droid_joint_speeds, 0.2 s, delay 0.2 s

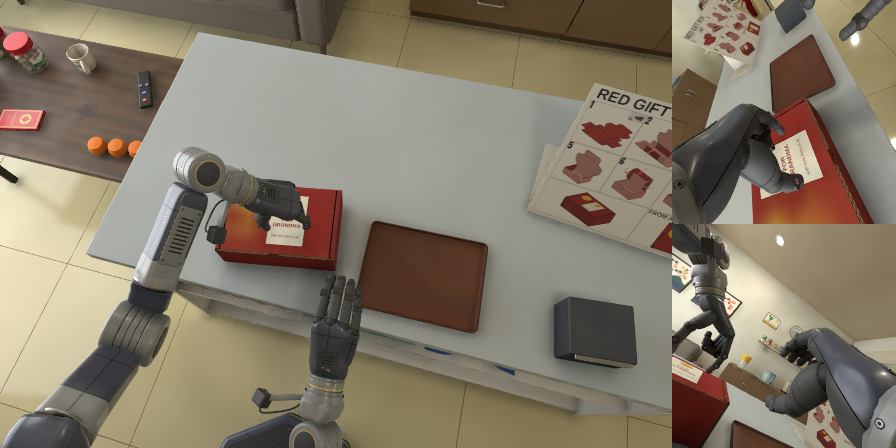R joints 19 -11 -50 103 54 18 -65, 494 16 171, 89 22 -39, 38 10 92, 60, tips 15 10 125, 21 85 125, 4 84 125, -13 86 121, -28 87 109. L joints 20 52 -21 64 51 -94 -56, 595 174 112, 0 0 -100, -42 91 0, 43, tips 15 -6 125, 15 -85 126, 6 -43 74, -10 -40 66, -22 -39 60. Torso joints 588. Base. Camera 331 -102 952, 34 20 -92, 42 -90 -4

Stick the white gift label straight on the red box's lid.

[0.00, 0.00, 0.00, 0.00, 0.00, 0.00, 0.00, 0.35, 0.000, 0.000, 0.000, 0.000, 0.000, 0.000, 0.000, 0.000, 0.000, 0.000, 0.000, 0.000, 0.000, 0.000, 0.000, 0.00, 0.00, 0.00, 0.00, 0.00, 0.00, 0.00, 0.68, 0.002, 0.006, -0.002, 0.003, 0.026, -0.002, 0.000, 0.000, 0.000, 0.000, -0.001, -0.005, -0.001, 0.000, -0.005, 0.000, 0.000, 0.000, 0.00]
